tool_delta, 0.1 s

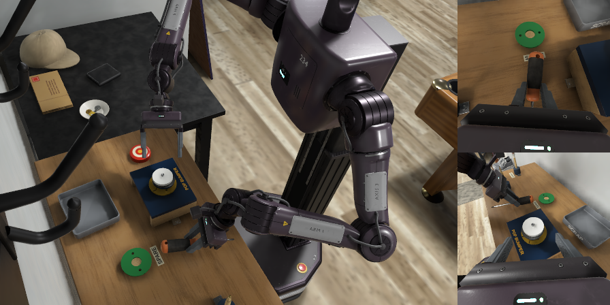R -88 910 749, 9 64 -76, -99 0 -12, 90. L 12 1004 521, -52 84 -12, -21 0 98, 28. Base. Camera 1047, 9 76 64, 99 -12 0

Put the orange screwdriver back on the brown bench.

R500500502 L500500501500500500472 B500500500
